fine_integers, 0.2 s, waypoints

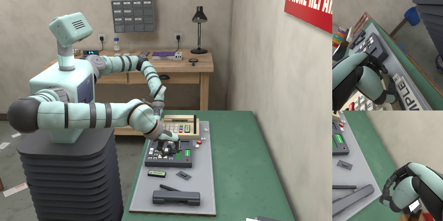R 496 -359 215, 0 0 -100, 91 42 0, 0, tips 14 33 90, 17 42 91, 6 37 57. L 381 114 36, 0 1 -100, -5 100 1, 15, tips 14 -20 90, 14 -59 92, 5 -37 63. Base. Camera 578 -1141 756, -10 90 -43, 99 10 -3
49577,-35917,21475,-16905,-26463,-10,0,1420,3313,9009,1671,4231,9079,570,3696,5694,38118,11403,3649,-862,31385,92,1470,1409,-2048,9002,1426,-5880,9151,548,-3678,6279,0,0,0

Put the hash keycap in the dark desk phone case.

49585,-35900,21476,-16904,-26462,-16,0,1471,3415,8881,1687,4071,8987,573,3647,5617,37589,11109,2918,-1821,31367,-34,1472,1466,-1974,9015,1426,-5828,9161,549,-3679,6290,17,6,1
